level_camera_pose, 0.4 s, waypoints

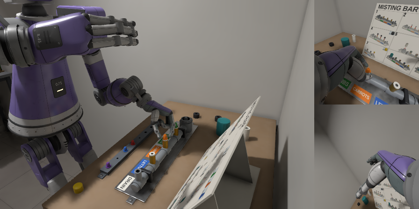R -101 40 425, 51 24 83, 85 -30 -43, 96, tips 15 -12 123, 21 106 124, 4 106 125, -13 107 122. L 12 409 622, 9 82 -57, -98 -4 -21, 14, tips 16 -26 124, 15 -66 125, 7 -44 70, -10 -40 62. Base. Camera 1356, -2 42 91, 100 4 0
R475510356551524583585470457096t500500500i500500500m500500500r500500500 L503602406509582443402496479014t500500500i500500500m500500500r500500500 B500500500

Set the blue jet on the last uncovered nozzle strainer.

L503600406508582444402496481016t500501500i500497500m500501503r500500502 B499500500
